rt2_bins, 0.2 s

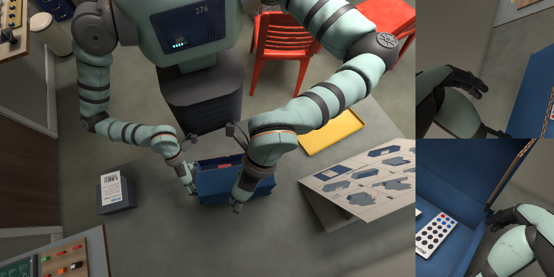R 398 -115 88, 3 29 -96, 99 -14 -1, 81, tips 14 -12 102, 18 91 103, 3 89 105. L 494 6 285, -10 2 -99, -78 61 9, 63, tips 13 -2 104, 18 -77 105, 3 -77 105. Base. Camera 555 -33 803, -38 -1 -93, 25 96 -11

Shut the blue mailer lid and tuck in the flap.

0 128 128 128 128 128 128 18 128 128 128 128 128 128 128 128 128 128 120 125 134 125 127 55 128 128 128 128 128 128 128 128 128 128 128 128
